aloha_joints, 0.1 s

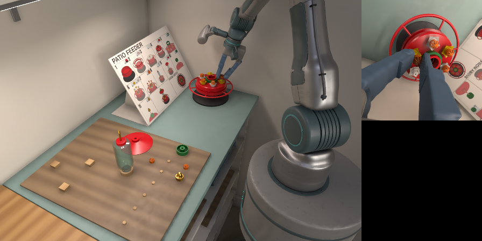R joints 49 26 107 21 42 11, 434 -368 127, 25 7 -96, 93 26 26, 16. Torso joints 180. Base. Camera 64 645 694, 39 -69 -61, -88 -48 -1
[0.848, 0.448, 1.874, 0.363, 0.736, 0.189, 0.18, 0.180, 0.000, 0.000, 0.000]

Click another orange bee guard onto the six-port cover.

[0.846, 0.461, 1.862, 0.349, 0.745, 0.203, 0.16, 0.180, 0.000, 0.000, 0.000]
